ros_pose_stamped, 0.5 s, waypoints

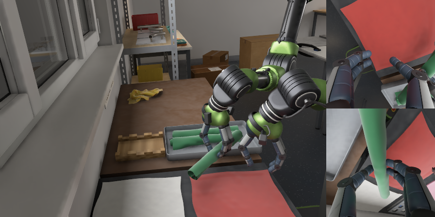R 492 128 882, 0 14 -99, -65 75 11, 25, tips 0 -24 146, 12 18 148, -12 19 148. L 396 248 901, 1 1 -100, 87 -49 0, 40, tips 0 29 145, 12 -28 146, -12 -28 147. Base. Camera 678 900 1370, -3 -92 -39, -100 7 -7
right_pose: {position: {x: 0.4915, y: 0.1276, z: 0.8822}, orientation: {x: -0.347, y: 0.935, z: 0.066, w: 0.023}}
right_gripper: {position: 0.0252}
right_thumb: {thumb_x: 0.0000, thumb_y: -0.0237, thumb_z: 0.1460}
right_index: {index_x: 0.0115, index_y: 0.0183, index_z: 0.1476}
right_middle: {middle_x: -0.0115, middle_y: 0.0190, middle_z: 0.1481}
left_pose: {position: {x: 0.3955, y: 0.2481, z: 0.9013}, orientation: {x: -0.863, y: -0.505, z: -0.005, w: 0.002}}
left_gripper: {position: 0.0403}
left_thumb: {thumb_x: 0.0000, thumb_y: 0.0293, thumb_z: 0.1454}
left_index: {index_x: 0.0115, index_y: -0.0284, index_z: 0.1462}
left_middle: {middle_x: -0.0115, middle_y: -0.0278, middle_z: 0.1467}
base: {forward: 0.0000, left: 0.0000, turn_left: 0.000}

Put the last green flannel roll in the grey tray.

right_pose: {position: {x: 0.4915, y: 0.1275, z: 0.8823}, orientation: {x: -0.349, y: 0.934, z: 0.066, w: 0.026}}
right_gripper: {position: 0.0112}
right_thumb: {thumb_x: 0.0000, thumb_y: -0.0056, thumb_z: 0.1396}
right_index: {index_x: 0.0115, index_y: 0.0042, index_z: 0.1427}
right_middle: {middle_x: -0.0115, middle_y: 0.0035, middle_z: 0.1427}
left_pose: {position: {x: 0.3955, y: 0.2480, z: 0.9015}, orientation: {x: -0.865, y: -0.503, z: -0.005, w: 0.002}}
left_gripper: {position: 0.0404}
left_thumb: {thumb_x: 0.0000, thumb_y: 0.0289, thumb_z: 0.1448}
left_index: {index_x: 0.0115, index_y: -0.0285, index_z: 0.1462}
left_middle: {middle_x: -0.0115, middle_y: -0.0286, middle_z: 0.1459}
base: {forward: 0.0000, left: 0.0316, turn_left: 0.000}
